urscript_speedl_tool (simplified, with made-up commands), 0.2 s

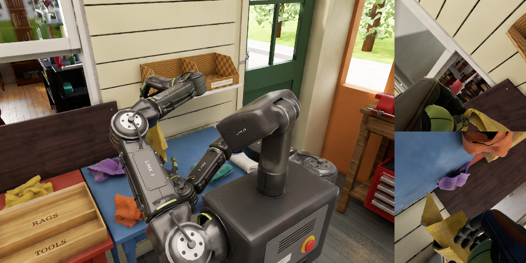R -124 572 855, 9 -17 98, -96 26 13, 27, tips 15 26 124, 21 68 126, 4 68 125, -13 68 122, -28 71 109. L -189 352 947, -61 76 23, 65 65 -41, 0, tips 16 -47 124, 20 -61 126, 6 -46 125, -13 -47 122, -28 -49 110. Base. Camera 1536, -1 46 89, 100 2 0

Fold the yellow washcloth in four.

right: speedl(in_tool([-0.022, 0.057, 0.032, 0.31, 0.01, -0.10]), a=5)
right: rq_move(184)
right: set_thumb([0.000, 0.000, 0.000])
right: set_index([0.000, 0.000, 0.000])
right: set_middle([0.000, 0.000, 0.000])
right: set_ring([0.000, 0.000, 0.000])
right: set_little([0.000, 0.000, 0.000])
left: speedl(in_tool([-0.002, -0.001, 0.001, 0.00, 0.00, 0.00]), a=5)
left: rq_move(254)
left: set_thumb([0.000, 0.000, 0.000])
left: set_index([0.000, 0.000, 0.000])
left: set_middle([0.000, 0.000, 0.000])
left: set_ring([0.000, 0.000, 0.000])
left: set_little([0.000, 0.000, 0.000])
set_base([0.000, 0.000, 0.00])
